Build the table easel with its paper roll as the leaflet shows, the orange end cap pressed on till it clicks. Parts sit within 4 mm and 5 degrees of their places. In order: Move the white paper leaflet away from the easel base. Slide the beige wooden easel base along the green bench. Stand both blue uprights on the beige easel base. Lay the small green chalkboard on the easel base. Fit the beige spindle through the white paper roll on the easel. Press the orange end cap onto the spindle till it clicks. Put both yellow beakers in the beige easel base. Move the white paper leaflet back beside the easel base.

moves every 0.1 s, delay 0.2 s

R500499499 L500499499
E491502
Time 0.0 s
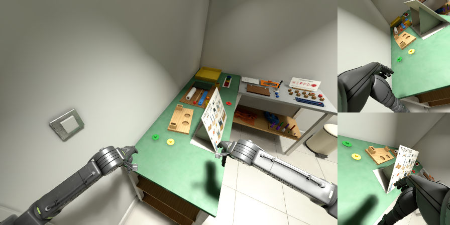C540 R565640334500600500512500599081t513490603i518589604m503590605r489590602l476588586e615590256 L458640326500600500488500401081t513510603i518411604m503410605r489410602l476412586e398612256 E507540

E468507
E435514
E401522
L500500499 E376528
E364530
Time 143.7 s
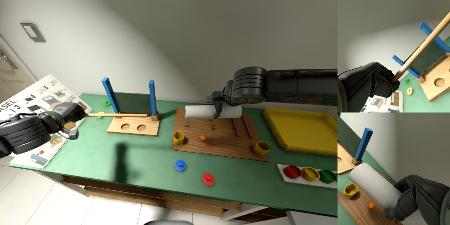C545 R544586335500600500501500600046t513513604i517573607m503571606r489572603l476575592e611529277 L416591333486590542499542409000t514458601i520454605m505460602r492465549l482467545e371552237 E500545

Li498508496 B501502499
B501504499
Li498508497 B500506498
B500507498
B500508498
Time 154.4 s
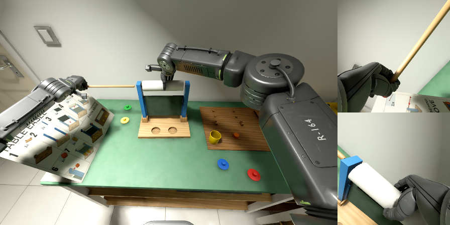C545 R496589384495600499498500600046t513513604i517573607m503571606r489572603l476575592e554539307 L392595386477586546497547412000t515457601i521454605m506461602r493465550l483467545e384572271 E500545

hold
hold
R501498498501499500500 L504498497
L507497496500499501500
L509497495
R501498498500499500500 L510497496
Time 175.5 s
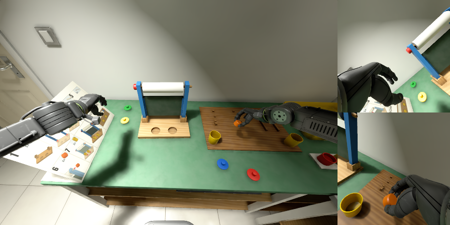C545 R587621351463593500503501600023t513520605i520555606m505556605r492536547l482535543e624554261 L432592345500591542499542409030t512482604i520439606m505439605r492466556l482467550e375568254 E500545

R475476491501500531500
R474476491500500531500
R474476491500500531500
R473476491500500532500
R473477491501500532500e500518495
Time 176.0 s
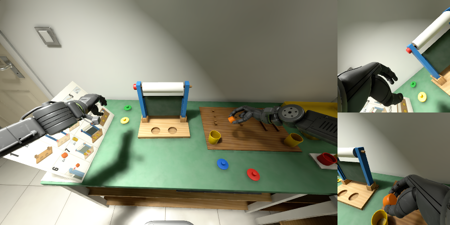C545 R576611348429570501502501600023t513520605i520555606m505556605r492536547l482535543e626558256 L432592345500591542499542409030t512482604i520439606m505439605r492466556l482467550e375568254 E500545

R473478491501500531500e499527494
R475479492500500528500e498534491
R477480492500499527500e496541489
R477481492500499527500e493546488
R478481492500500527500e489550489
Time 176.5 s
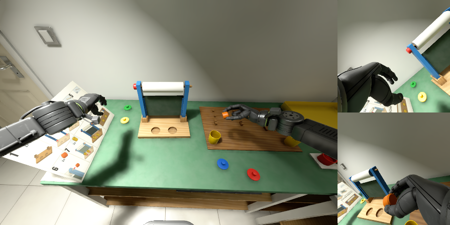C545 R564601345407536501501501600023t513520605i520555606m505556605r492536547l482535543e626565253 L432591345500591542499542409030t512482604i520439606m505439605r492466556l482467550e375568254 E500545

R481483492500500524500e488546490
R485486493500501520500e488538491
R490491495500501513500
Rt501514497i499492498m500494498
Rt501512497i499494498
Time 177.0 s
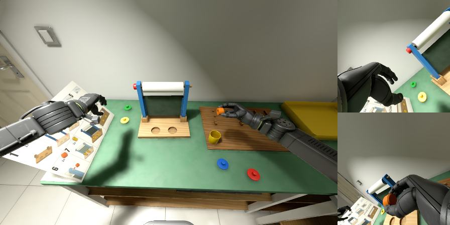C545 R556593343400505500500501600023t513520605i520555606m505556605r492536547l482535543e623582249 L432591345500591542499542409030t512482604i520439606m505439605r492466556l482467550e375568255 E500545

hold
Rm500495498
hold
R500499502 L500499501500501497500t500495500i500506500m500505500
R499499507 L501499505498502492500
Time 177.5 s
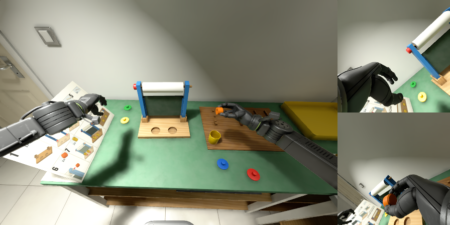C545 R555592342400501501501501600023t513519605i520555606m505556605r492536547l482535543e622585249 L432591345500591542499542409030t512482604i520439606m505439605r492466556l482467550e375568254 E500545

R498499513e492511513 L501499511497503485500t500495500i500506500m500505500
R496499519e488515517 L502500515495504479500t500496500i500506500m500505500
R496498523500499501500e485517521 L503500518495505475500t500496500i500506500m500505500
R495498526e483516524 L503499520495506473500t500496500i500506500m500505500
R495498529e481516527 L503499520495506472500t500496500i500506500m500506500
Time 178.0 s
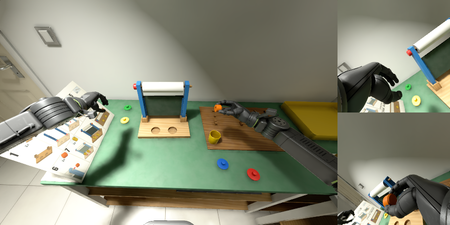C545 R554592347400500500500501600023t513520605i520555606m505556605r492536547l482535543e620588252 L433592349517591538502538408017t513476604i520447606m505446605r492466556l482467550e375567255 E500545

R494498531e479515528 L503499521494506472500t500496500i500506500m500506500
R494498532e477514530 L503500520494505472500t500496500i500506500m500506500
R494498533t500514497i499493498m500494498e476511531 L504500521494505472500t500495500i500505500m500506500
R494498533t501516496i499492498m500493498 L504500521495505471500t500495500
R494498533t501517496i499491498 L504500521495505471500t500495500
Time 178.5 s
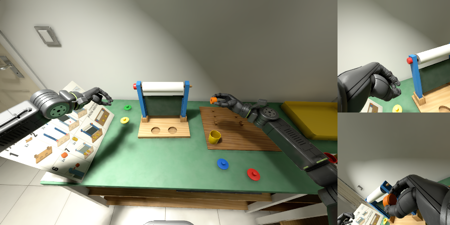C545 R552591359400500499499501600023t513520605i520555606m505556605r492536547l482535543e612594262 L436592357552581527507528404003t513470605i520455606m505454606r492466556l482467550e376569257 E500545

R494498532500500500500 L504501521495505471500t500495500
R493498531 L504501521495505471500t500494498i499504499m499504498r500500499
R491498528m500492497 L505502520494506471500t501487495i498507497m499507496r500500498l500499498
R489498525 L505502520494506471500t501489496i498506498m499506497r500500497l501500498
R487498521 L506502520494506472500t501495498i499503499m500503499l501500498
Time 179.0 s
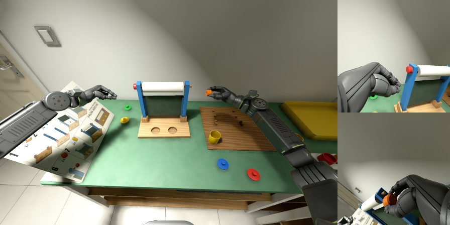C545 R550591371400499499499501600023t512520605i520555606m505556605r492536547l482535543e603595274 L438591364579559518509518402000t513465605i520458606m505457606r492466556l482467550e380576263 E500545

R485498518t502515496i498492497 L507503520495506472500t501497499i499502499m500501499r500500498l501500498
R484498514t501512497i499493498m500494498 L508502520495505472500t500498499i500502499r500500498
R484499511 L509503521494505472500r500499498l500499499
R485499509i499494498 L515502522495505475500
R485499508t502513497 L524502523496504481500t501495499
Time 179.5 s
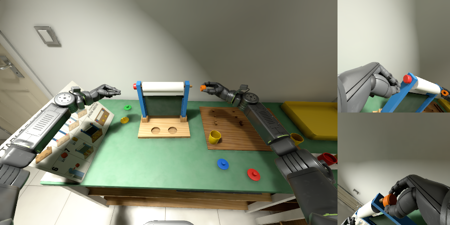C545 R544591381400499499499501600023t512520605i520555606m505556605r492536547l482535543e596594283 L441591373598521506505505400000t512466604i519460605m505459605r492466552l483467547e391589272 E500545

R486499507 L530501522498502488500
R487499506 L532500520
R489499504 L526499515
Lt501496499
Lr500500501
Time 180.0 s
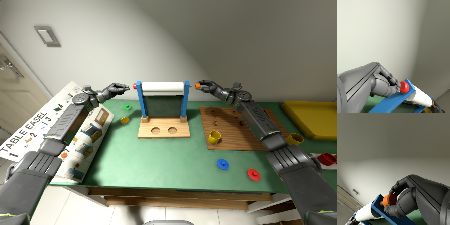C545 R539591384400499499499501600023t513520605i520555605m505556605r492536547l482535543e591594286 L450592382600500501501500400000t512466605i520460605m505459605r492466551l482466546e405595283 E500545

Lm500501500l500500501
Lt500497498i500499500
hold
hold
Lt501495499m500502499
R500499498 Lr500500499
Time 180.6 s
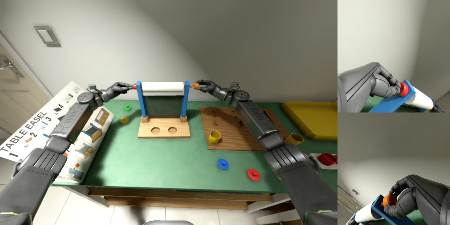C545 R537591385400499499499501600023t513520605i520555605m505556605r492536547l482535543e590594287 L453592384600500501501500400000t512466605i520460605m505458605r492466552l482466547e408595285 E500545

Ll500500499
R501499498
Lt501496498
hold
R500499498
hold
L501498499t500496499
R497499499500500499500 L502497499
R495499499500499497500 L504496499
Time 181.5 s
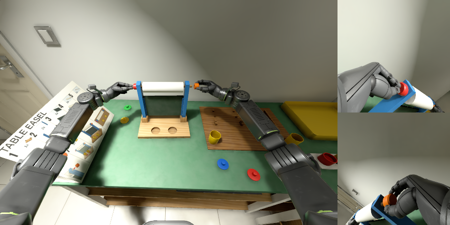C545 R537591385400499499499501600023t513520605i520555605m505556605r492536547l482535543e590594287 L453592384600500501501500400000t512466604i519460605m505459605r492466551l482466546e408595285 E500545

R492499499 L503496499
R492499498500500497500
R491499498 L501498498
R492498498
R491499498e498498504
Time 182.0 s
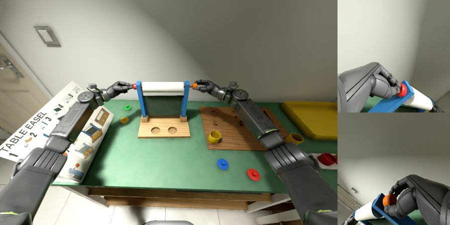C545 R535591385400503499499501600023t513520605i520555605m505556605r492536547l482535543e590593288 L454591384600500501501500400000t512466604i519460605m505459605r492466551l482466546e408595285 E500545

R491499499
R493499499
hold
hold
hold
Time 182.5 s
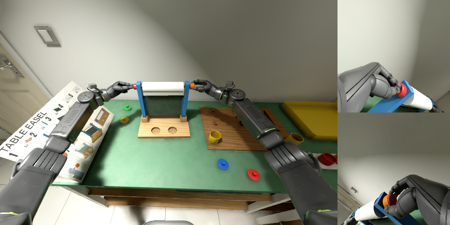C545 R532590385400503499499501600023t513520605i520555605m505556605r492536547l482535543e590593288 L454591384600500501501500400000t512466604i519460605m505459605r492466551l482466546e408595285 E500545

hold
Rt500506499i500497499m500497499
Rt501500500i500499500m500499500
Rt500499500i500501500m500501500
Rt500499500i500502500m500502500
Rt500498500i500503500m500503500
Rt500497500i500503500m500503500
Rt500496500i500506500m500505500r500499503l500500502
Rt500499500l500499503
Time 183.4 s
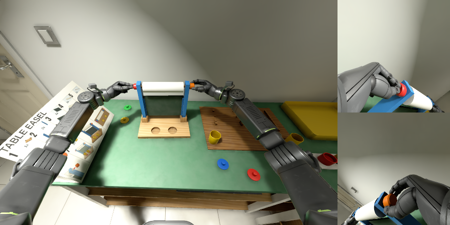C545 R532590385400503499499501600029t513517605i520558605m505559605r492536547l482535543e590593288 L454591384600500501501500400000t512466604i519460605m505459605r492466551l482466546e408595285 E500545

Rr500498506l501498503
Rl500499504
Rr500500503
Rr500500502
R503500498r500500502l500500501
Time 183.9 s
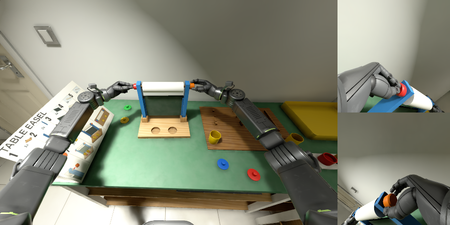C545 R532590385400503499499501600035t513515605i520563605m505563605r492534553l482533547e590593288 L454591384600500501501500400000t512466604i519460605m505459605r492466551l482466546e408595285 E500545

R508500498501500501500l500500501
R513500498501500502500
R516500498501500503500r500500501l501500501
R515500498501500503500
hold
